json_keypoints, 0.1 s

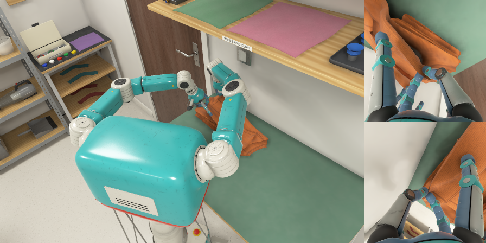R 667 -118 915, 31 -8 -95, -63 73 -27, 0, tips 0 -2 123, 79 0 121, 0 10 121, -76 0 122. L 549 -41 913, 27 -29 -92, -62 68 -40, 0, tips 0 2 123, 81 0 120, 0 -11 123, -75 0 122. Base. Camera -523 -464 1895, 65 34 -68, 35 -93 -14
{"right": {"points": [629.7, -107.8, 1028.3, 673.3, -124.9, 917.3, 660.8, -110.3, 912.0], "thumb": [0.0, -2.3, 122.9], "index": [79.2, 0.0, 120.7], "middle": [0.0, 9.8, 121.4], "ring": [-75.8, 0.0, 121.8]}, "left": {"points": [516.1, -6.2, 1022.7, 542.6, -34.2, 908.7, 555.0, -47.8, 916.7], "thumb": [0.0, 1.9, 122.9], "index": [81.0, 0.0, 120.0], "middle": [0.0, -11.2, 123.3], "ring": [-75.1, 0.0, 121.9]}, "base": [0.0, 0.0, 0.000]}

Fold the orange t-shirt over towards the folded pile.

{"right": {"points": [632.8, -96.5, 1023.9, 679.2, -115.5, 914.4, 666.8, -100.9, 908.5], "thumb": [0.0, 17.3, 107.9], "index": [78.9, 0.0, 120.8], "middle": [0.0, -16.2, 102.7], "ring": [-76.2, 0.0, 121.7]}, "left": {"points": [519.6, 2.4, 1019.4, 547.1, -26.9, 905.8, 559.5, -40.3, 914.1], "thumb": [0.0, -18.1, 108.4], "index": [84.4, 0.0, 117.6], "middle": [0.0, 18.1, 101.7], "ring": [-75.8, 0.0, 121.6]}, "base": [0.0, 0.0, -0.001]}
